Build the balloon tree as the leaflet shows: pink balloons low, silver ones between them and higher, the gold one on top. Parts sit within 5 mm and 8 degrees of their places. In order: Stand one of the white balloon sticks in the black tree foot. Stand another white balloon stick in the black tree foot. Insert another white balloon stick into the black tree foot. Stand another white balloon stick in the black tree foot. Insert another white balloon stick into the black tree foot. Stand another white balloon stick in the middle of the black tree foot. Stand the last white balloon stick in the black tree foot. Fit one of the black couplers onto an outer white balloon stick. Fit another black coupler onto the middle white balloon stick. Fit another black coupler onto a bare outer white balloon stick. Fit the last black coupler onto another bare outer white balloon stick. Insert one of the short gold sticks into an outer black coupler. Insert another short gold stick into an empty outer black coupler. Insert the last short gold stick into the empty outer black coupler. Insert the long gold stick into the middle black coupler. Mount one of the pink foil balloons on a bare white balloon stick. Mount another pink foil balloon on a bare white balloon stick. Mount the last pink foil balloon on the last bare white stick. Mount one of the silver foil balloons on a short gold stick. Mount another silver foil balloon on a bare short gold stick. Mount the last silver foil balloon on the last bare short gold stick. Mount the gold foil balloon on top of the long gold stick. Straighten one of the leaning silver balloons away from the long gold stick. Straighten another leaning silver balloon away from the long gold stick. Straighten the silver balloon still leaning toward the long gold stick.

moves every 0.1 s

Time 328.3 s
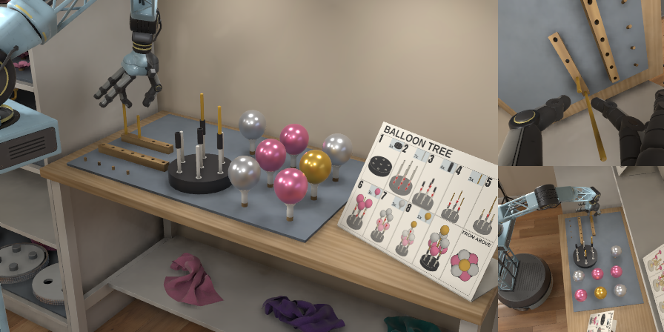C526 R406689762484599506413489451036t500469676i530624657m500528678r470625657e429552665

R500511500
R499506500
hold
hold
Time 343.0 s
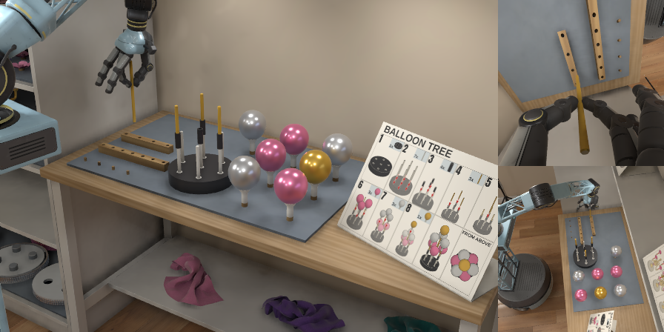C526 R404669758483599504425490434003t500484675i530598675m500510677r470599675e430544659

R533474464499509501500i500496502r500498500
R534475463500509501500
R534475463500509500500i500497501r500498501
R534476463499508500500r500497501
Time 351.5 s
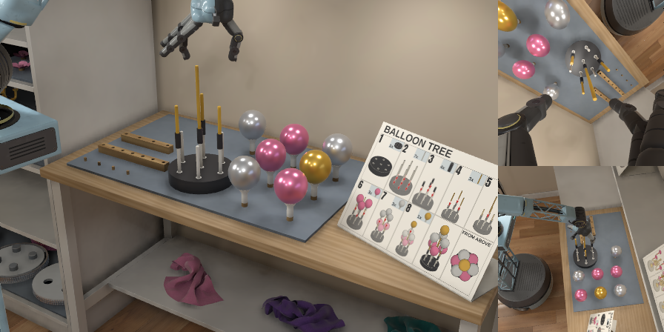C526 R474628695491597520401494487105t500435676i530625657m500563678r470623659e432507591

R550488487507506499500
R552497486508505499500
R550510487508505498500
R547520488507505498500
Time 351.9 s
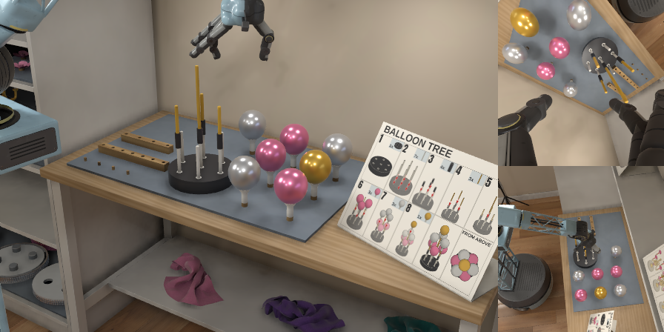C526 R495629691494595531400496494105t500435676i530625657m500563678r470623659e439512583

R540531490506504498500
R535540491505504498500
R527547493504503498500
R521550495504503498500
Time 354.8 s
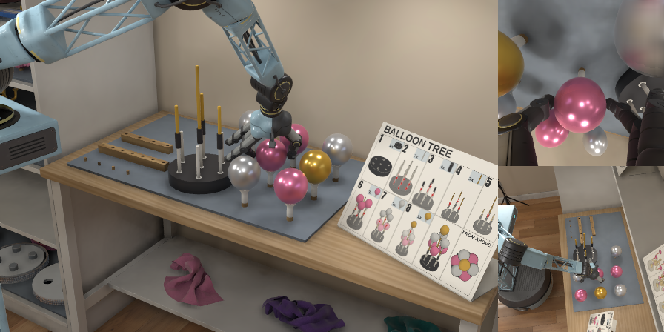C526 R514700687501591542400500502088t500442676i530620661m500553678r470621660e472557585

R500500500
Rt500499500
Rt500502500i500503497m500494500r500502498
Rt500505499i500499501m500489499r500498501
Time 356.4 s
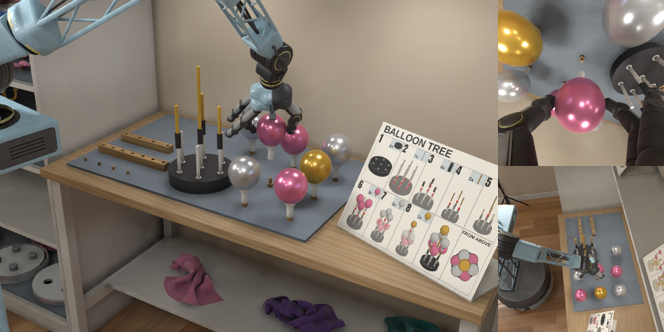C526 R514678687501591542400500502083t500444676i530617664m500550678r470615664e465544582

R497446499m500498500
R495445500m500497500r500501499
R494445500499499500500t500502500r500500499
R492445499500498501500i500501499
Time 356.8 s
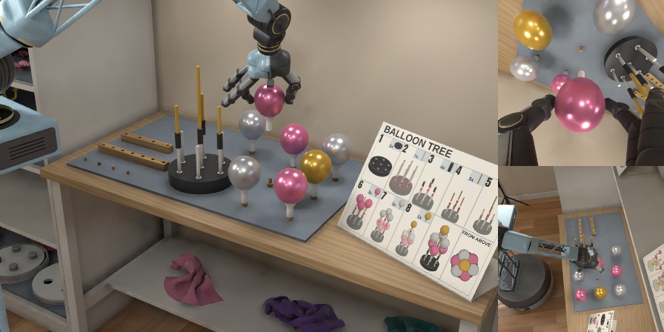C526 R512655687501591542400500501083t500444676i530618663m500550678r470617663e457531578

R491445499r500499501
R490446498500499501500t500501500
R487446499500499500500i500503497m500498500r500499501
R484447499500498500500
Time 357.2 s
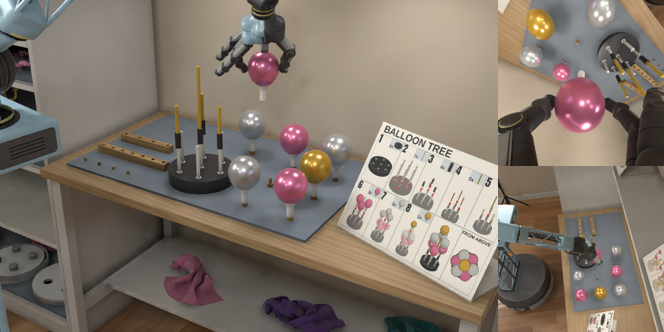C526 R507632686500591542400500499083t500444676i530616664m500550678r470617663e447520573

R482448498500498500500
R478450498500498501500i500505496r500501499
R474452498500497501500
R467457497500497501500
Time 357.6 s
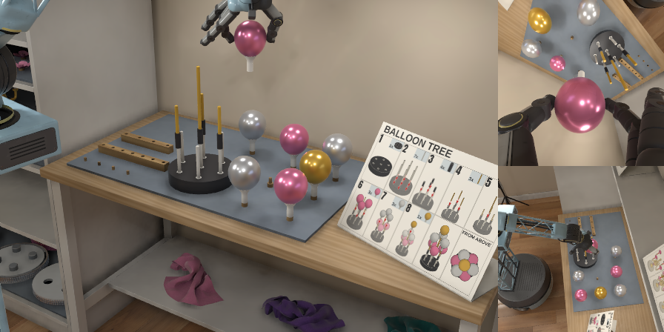C526 R497612685498591542400500496083t500443676i530618663m500550678r470617663e435509569

R461463495500496500500e463474493
R454478495500496500500e463476493
R450494495500496501500e468481493
R453515495500496501500e479489493
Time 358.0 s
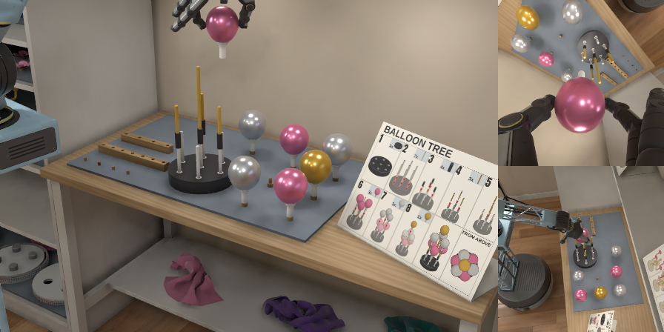C526 R480604682497591542400500492083t500443676i530619662m500550678r470618662e419499566

R460531496501496501500e492496495
R468543497501496501500
R476549497500497501500
R482552498
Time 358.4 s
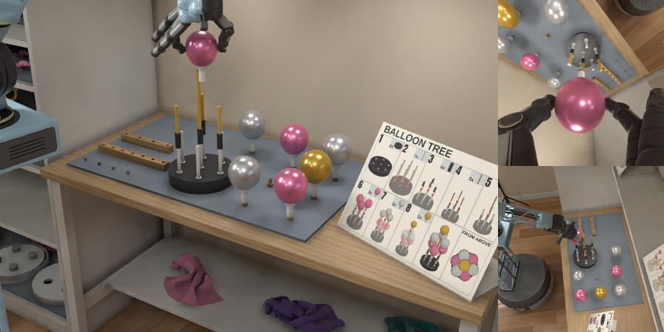C526 R466623680494591542401500487083t500443676i530619662m500550678r470618662e419499565

R486552499500498500500
R491549499
R495545499500499500500
R497537499
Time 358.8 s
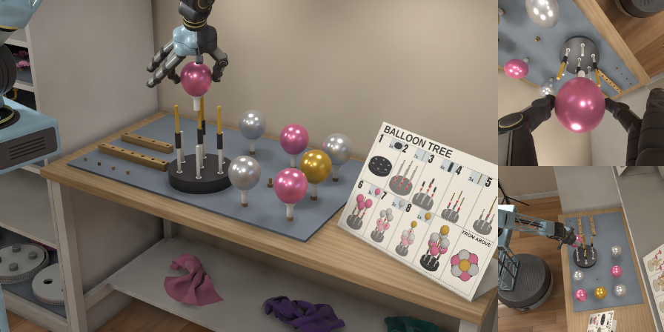C526 R462641680493590542401500485083t500443676i530619662m500550678r470618662e430506569

R498529500
R499520499
R500512500
R500505500
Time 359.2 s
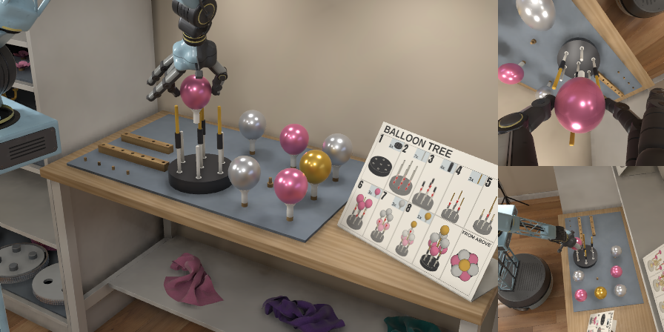C526 R462650680493590542401500485083t500443676i530619662m500550678r470618662e435509571

hold
R500500500
hold
hold
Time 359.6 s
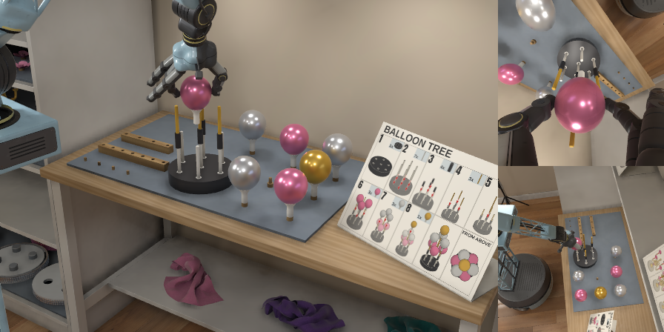C526 R462651680493591542401500485083t500443676i530619662m500550678r470618662e435509572

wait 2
R500507500
R500516500
R500524500
R500527499500500499500
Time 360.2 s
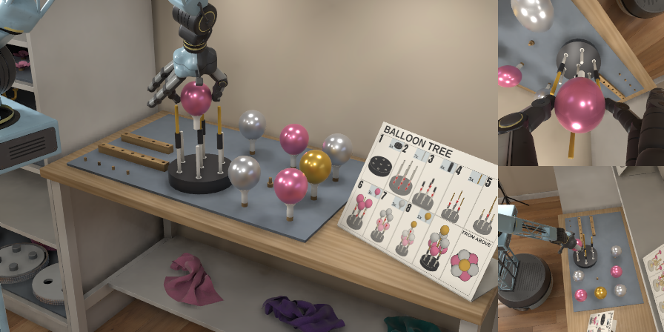C526 R462656680493591542401500485083t500443676i530619662m500550678r470618662e439512574

R499527499
R499524500
R500519500
R500512500
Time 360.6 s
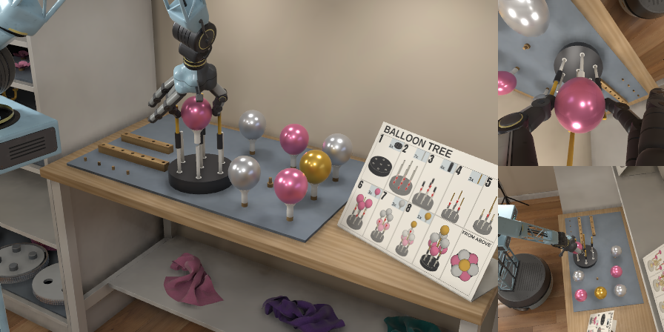C526 R462667680494590542401500485083t500443676i530619662m500550678r470618662e444517578

R499508500
R499506500
R500504499
hold
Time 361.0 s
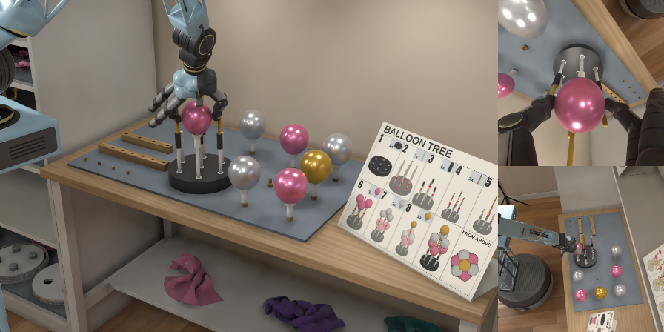C526 R462669680494591542401501485083t500443676i530619662m500550678r470618662e445518579

R500500500
hold
hold
hold
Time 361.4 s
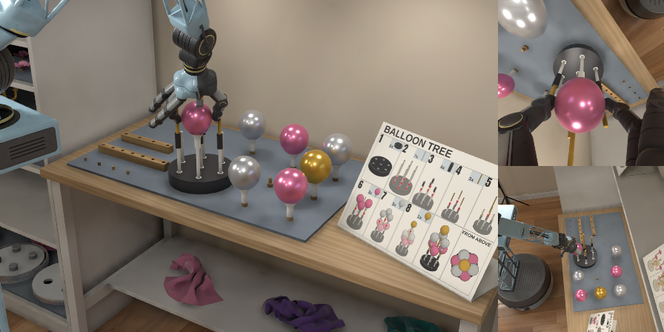C526 R462669680494591542401501485083t500443676i530619662m500550678r470618662e445518579

R500504500
R500508500
R500510500
R500508500
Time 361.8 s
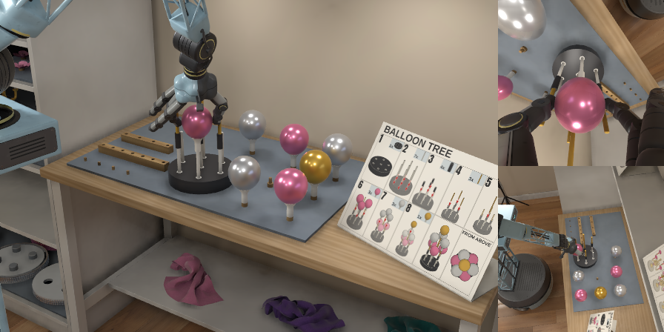C526 R462672680494591542401500485083t500443676i530619662m500550678r470618662e447519580

R500506500
R500505500
hold
hold
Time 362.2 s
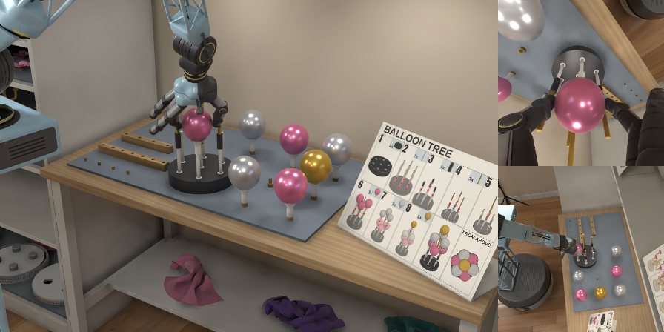C526 R462674680494591542401501485083t500443676i530619662m500550678r470618662e448520581

hold
Ri500501499m500499500
Rt500499500i500501500m500499500
Rm500501500
hold
Rt500499500i500501500m500502500
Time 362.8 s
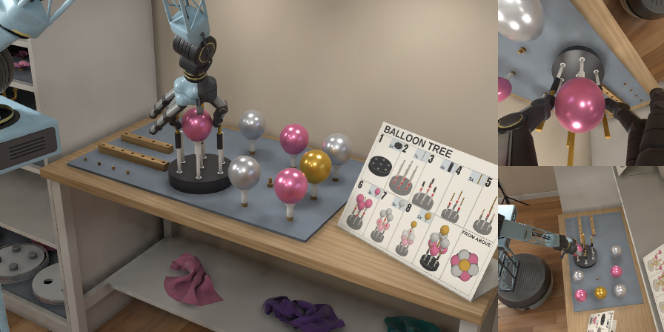C526 R462674680494591542401501485085t500443676i530619661m500551678r470618662e448520582

Rt500498500m500502500
Rt500495500m500506500
Rt500491500i500502499m500510500r500504497
Rt500491500i500504497m500511500r500505496
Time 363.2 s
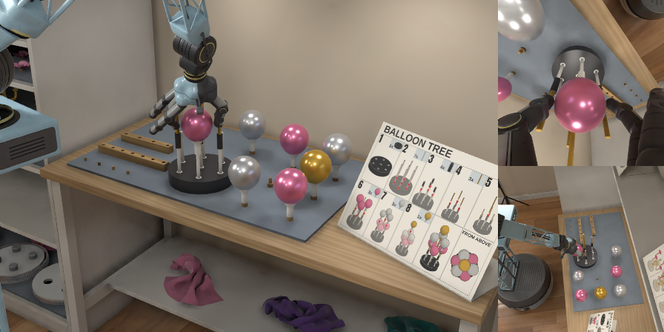C526 R462674680494591542401501485094t500439676i530619662m500556678r470618662e448520581

Rt500495500i500505496r500506496
Rr500504497
hold
Ri500501499r500501499
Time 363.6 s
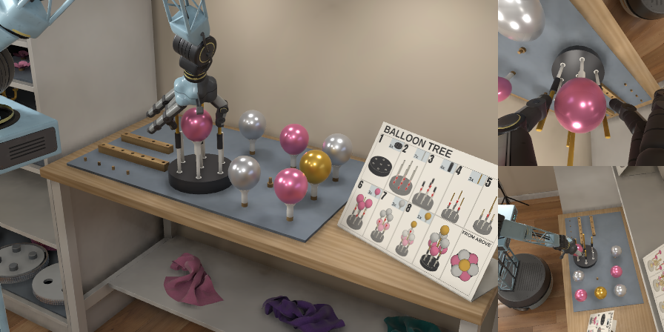C526 R462674680494591542401501485106t500434676i530624658m500563678r470625657e448520581

Ri500501499
hold
Rr500503497
R500495500
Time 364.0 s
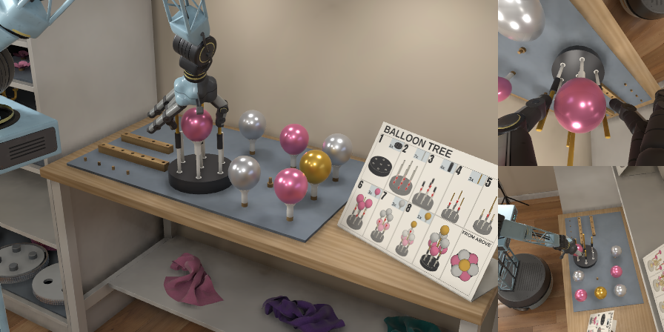C526 R462674680494591542401501485106t500434676i530625657m500563678r470622660e448520581

R500487500
R500478500e487487492
R501471499e483484490
R502462501
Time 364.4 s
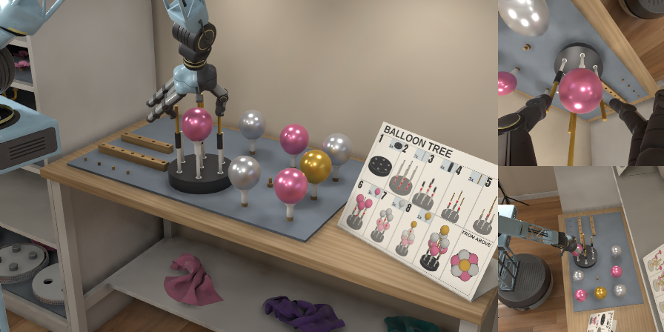C526 R462666680494591542401501485106t500434676i530625657m500563678r470622659e443516579

R506453503500502500500
R512449506500503500500
R519449510500503500500
R527453514500504501500
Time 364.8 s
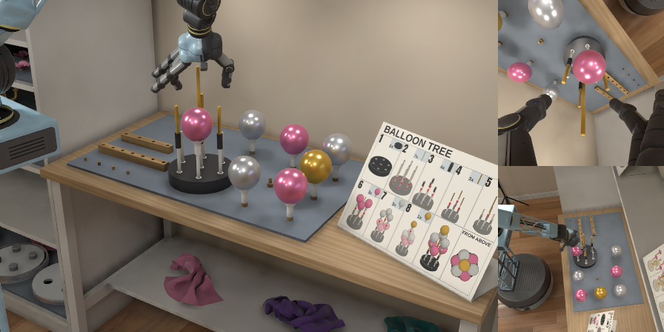C526 R468643683496591542401501489106t500434676i530625657m500563678r470623659e433508573

R535458517500505501500
R541466520500505500500
R545474523501505500500
R549484524501506500500
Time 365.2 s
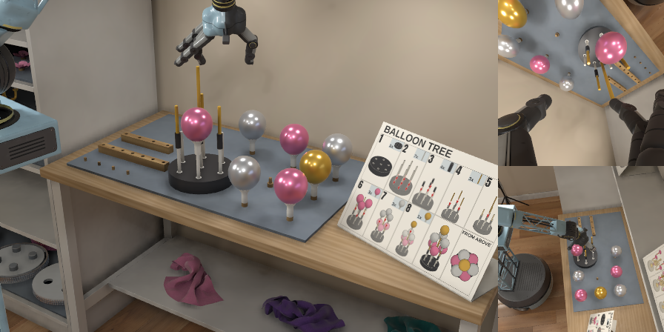C526 R482631690498591542400500495106t500434676i530625657m500563678r470623659e434508576

R551493525500507500500
R551503525500507500500
R550511525500506499500
R548519523501506499500
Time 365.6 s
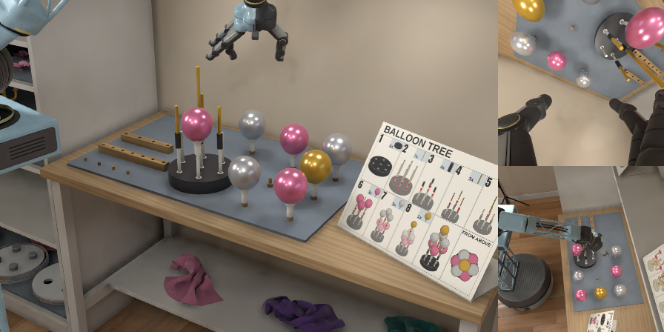C526 R505632702501591542400499505106t500434676i530625657m500563678r470623659e444517586

R545527523501506499500
R541534521500506499500
R537541519500505499500
R532545516500505499500
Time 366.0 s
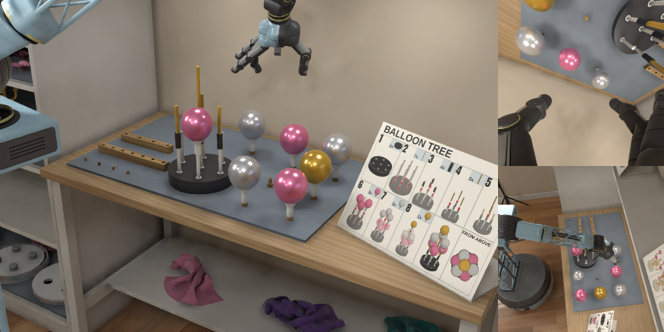C526 R520644711504591542401499512106t500434676i530625657m500563678r470623659e456532597

R527550513500504498500
R521553511501504498500e517533522
R516555509501503499500
R512554505500503499500
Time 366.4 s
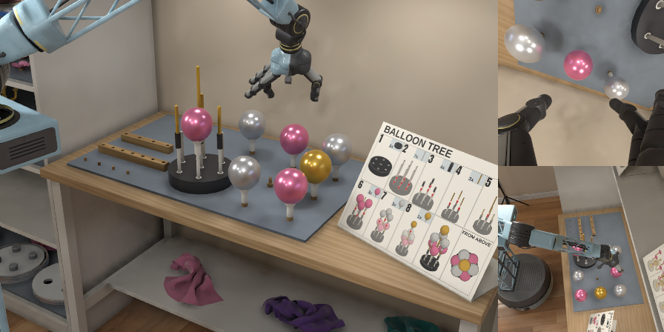C526 R530668716506591542401499517106t500434676i530625657m500563678r470623659e464547606

R508551503500502499500
R504545502
R502537501500501499500
R501528500
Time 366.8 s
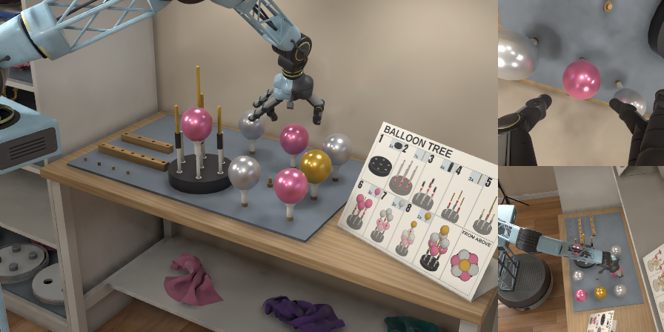C526 R532685717507591541402500519106t500434676i530625657m500563678r470623659e468559610

R499518500
R499510500
hold
R500501500
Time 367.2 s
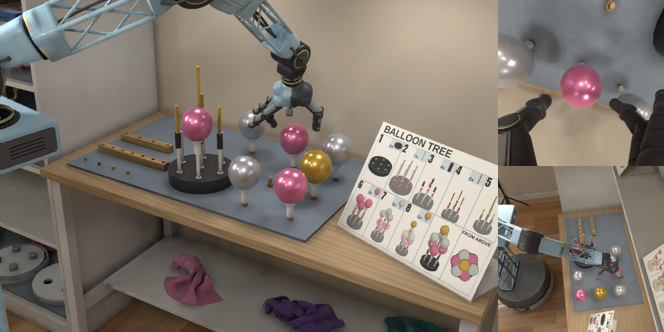C526 R532689717508591541402500519106t500434676i530625657m500563678r470623659e469562611

hold
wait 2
R500505500t500504500m500497500r500502498
R500512500t500507500m500494500
R500518500t500510500m500490500
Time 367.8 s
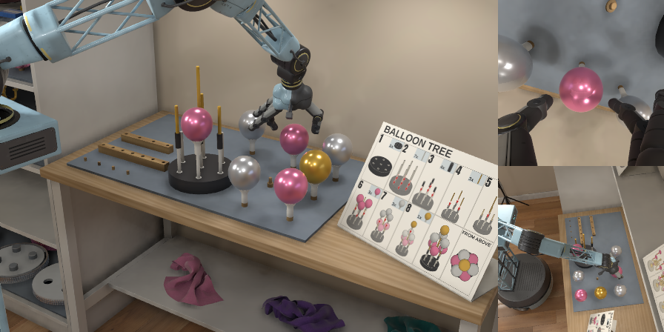C526 R532692717508591541402500519098t500438676i530625657m500560678r470622660e470563611

R500518500t500499500m500499500
R499517500t500502500i500497502m500495500r500501499
R499514500t500497500i500500499m500499500r500503497
R500510500t500503500i500501499m500496500
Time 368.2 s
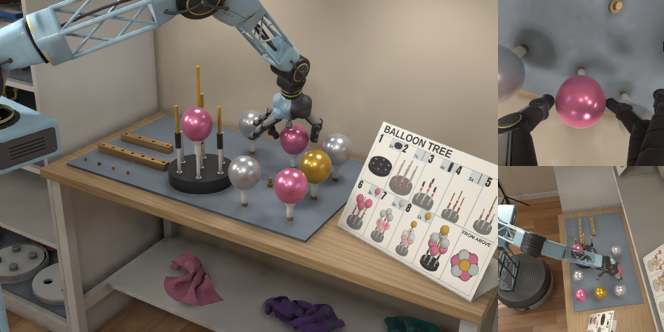C526 R532698717508591541402500519093t500439676i530622658m500556678r470621661e471568612

R500506500t500504500m500497500
R500503500m500497500
Rt500504500
hold
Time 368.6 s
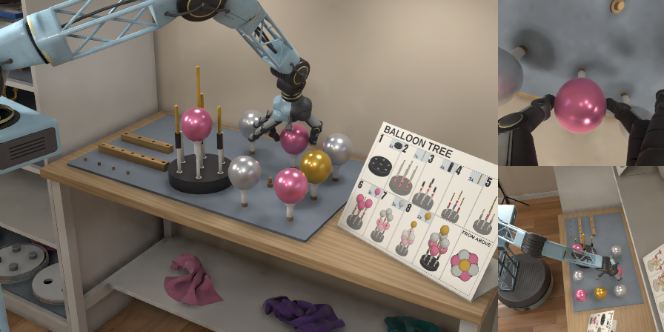C526 R532700717508591541402500519086t500443676i530625656m500553678r470621661e472569613

Rt500503500
Rt500498500m500499500
Rt500501499i500497502m500494499r500503498
Rt500505499i500493506m500489499r500499501
Rt500508500i500493506m500487499r500494505
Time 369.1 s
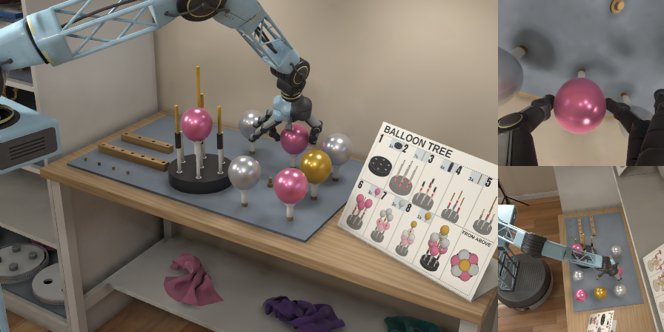C526 R532700717508591541402500519083t500443676i530622659m500550678r470622660e472569613

Rt500507500i500492506m500490500r500492506
Ri500492506m500492500r500491507
R500499500t500504500i500492506m500495500
R500492500t500503500i500493505m500497500r500496502
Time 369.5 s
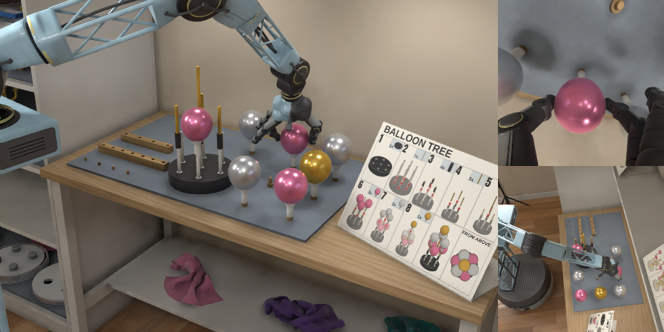C526 R532700717508591541402500519081t500445676i530613666m500549678r470613667e472569613

R500483500500501500500t500502500i500496503m500498500r500501499
R500474500t500501500i500501499r500503497
R499468500500501500500i500505497m500499500
R497460500500504500500i500507495r500504497
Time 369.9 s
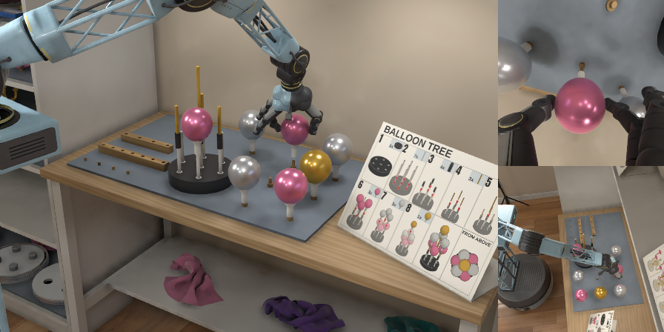C526 R532690717509591541402500520081t500445676i530611667m500549678r470613666e469562611

R495453499500506500500i500507495r500505497
R491448500500508500500i500505496m500499500r500505496
R487447499500510501500i500505496r500504497
R483447499500512501500t500500499r500503497
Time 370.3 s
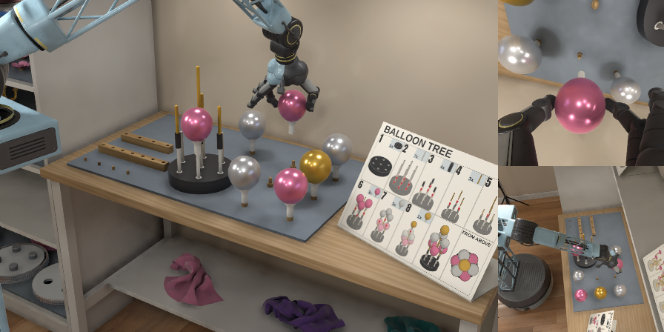C526 R529670716513591540405500531082t500445676i530618662m500550678r470617663e461545611

R479448499500513500500i500503498
R475450499499514500500i500502498m500499500r500506495
R472452499499515500500
R470454498499516500500t500501501i500501499
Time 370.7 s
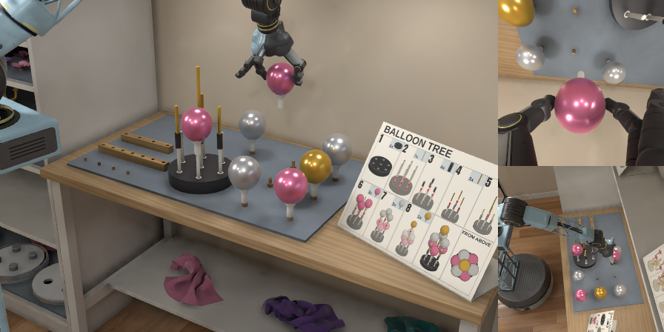C526 R519649716521590537413500550082t500444675i530619662m500550678r470621661e444524614

R467456498500517500500
R465460498500518501500
R464464498499518501500
R464467498499518500500
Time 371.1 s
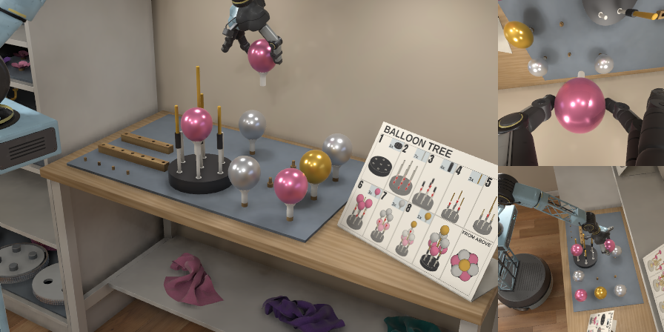C526 R505632714530590531429499570082t500444676i530621661m500550678r470623659e422508618

R464471498499518500500
R463474498499519500500
R464478498499519500500
R464481499499518501500
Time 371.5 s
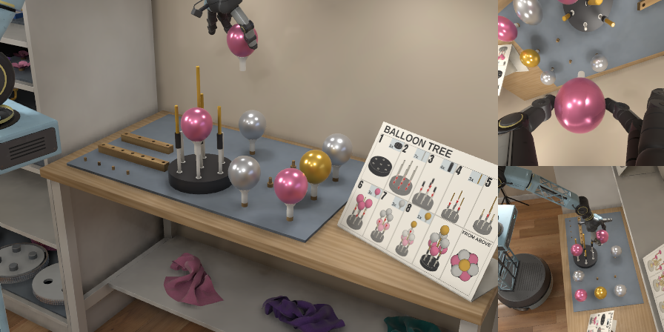C526 R492622712536590523447499585082t500444676i530621660m500550678r470623659e402498621

R464484499499518501500
R464489498499518500500
R464492499499518500500
R464496499499519500500
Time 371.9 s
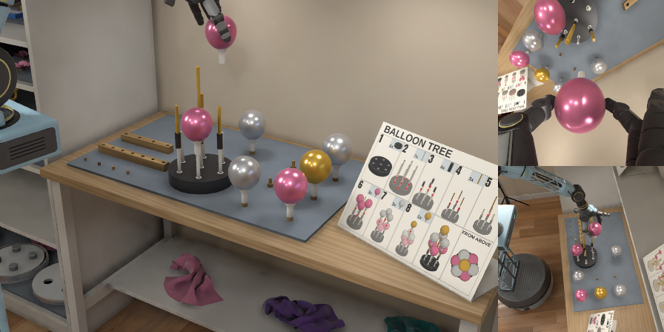C526 R476616711541590512474499597082t500444676i530621660m500550678r470623659e388494623

R465500498499519500500
R466506498499519500500
R466511498499518501500
R467518498499518501500
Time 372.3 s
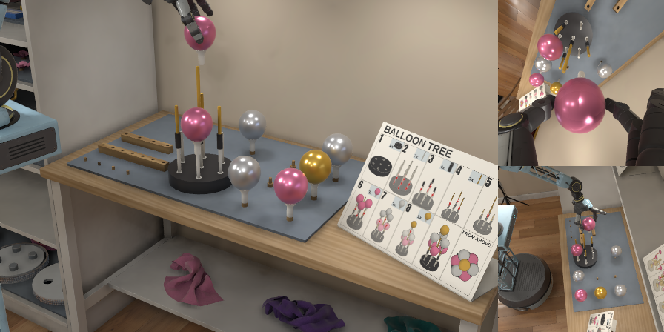C526 R461618709542591500501499600082t500444676i530621660m500550678r470623659e380494626

R469526499499518500500
R472536499500517500500
R477544499500516500500e494515532
R485546499500513501500e497517533
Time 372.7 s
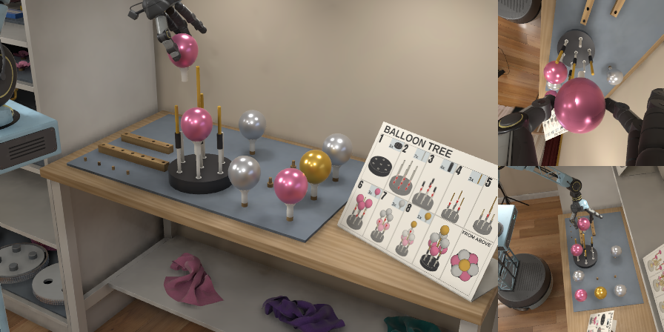C526 R450631708541590489526500597082t500444676i530621660m500550678r470623659e376498636

R490543500500509501500e500517531
R495536500500506500500e503515524
R498529499500504500500
R499520499
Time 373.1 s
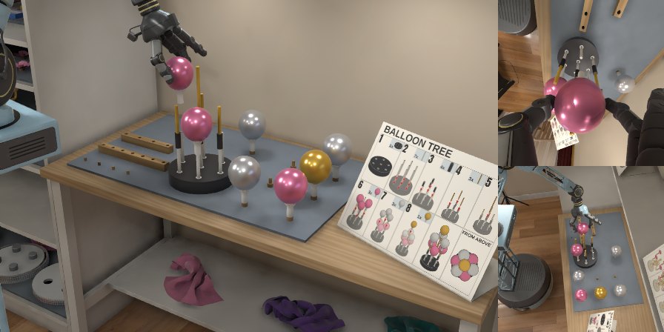C526 R447647708540591485536500593082t500444676i530621660m500550678r470623659e377505647

R500513500
R500505500
hold
hold
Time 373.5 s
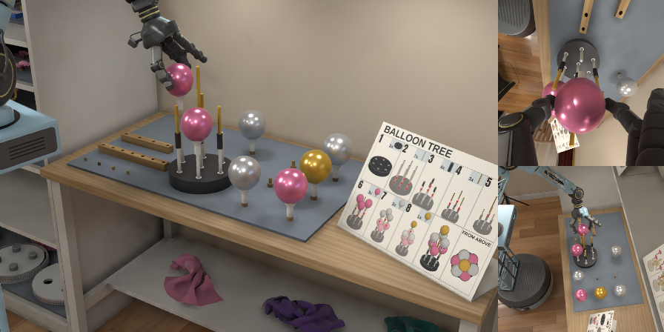C526 R447650708539591485537500593082t500444676i530621660m500550678r470623659e377506649

hold
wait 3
R500508500
R500517500
R501525500499500501500
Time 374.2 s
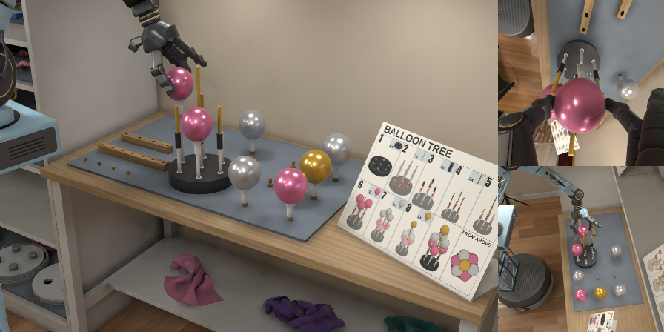C526 R447654708539591484537500593082t500444676i530621660m500550678r470623659e378507651

R501527500
R501527500
R500524500
R499518500
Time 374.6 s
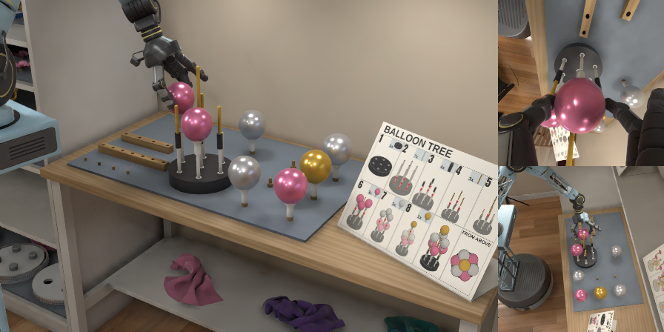C526 R447665708538591484537501593082t500444676i530621660m500550678r470623659e379513658

R499513500
R500509500
R500507500
hold
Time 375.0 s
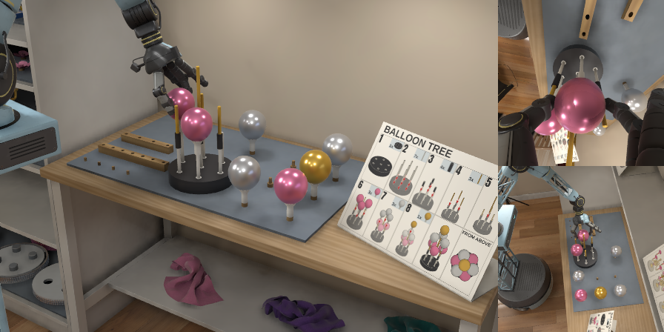C526 R447669708539591484537501593082t500444676i530621660m500550678r470623659e380516661

hold
hold
R500504500
R500509499
